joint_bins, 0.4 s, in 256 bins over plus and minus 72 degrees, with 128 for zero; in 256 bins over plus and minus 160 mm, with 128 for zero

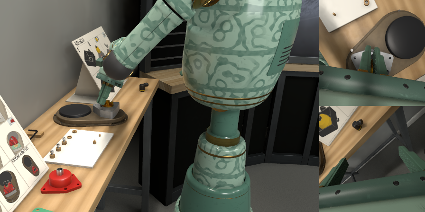R joints -27 65 -25 119 -16 -23 -75, 324 -306 954, 73 29 -62, 4 -92 -39, 110. L joints 38 20 -63 90 73 -139 1, 419 185 946, 12 44 -89, 96 -27 0, 6. Torso joints 502. Base. Camera -426 1113 1422, 50 -79 -37, -84 -55 4

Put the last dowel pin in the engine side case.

128 128 128 128 128 128 128 255 128 127 127 125 124 134 125 0 128 128 128 128
